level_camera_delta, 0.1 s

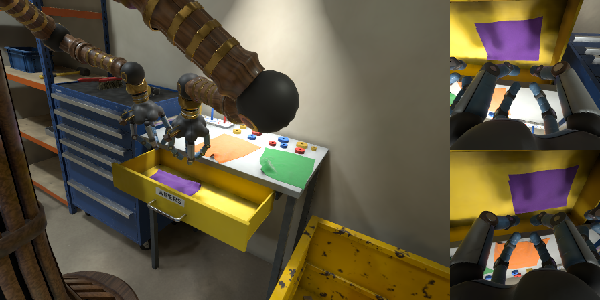R -98 443 910, -2 97 26, -20 -26 94, 39, tips 0 -29 178, 29 0 179, 0 29 179, -29 0 179. L -246 443 1003, 24 97 9, -94 26 -22, 38, tips 0 29 178, 29 0 179, 0 -28 178, -29 0 178. Base. Camera 1342, 3 41 91, 100 -8 0

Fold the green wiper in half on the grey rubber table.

R499500500t500500500i500500500m500500500r500500500 L499500500500500500501t500500500i500500500m500500500r500500500 B501496495
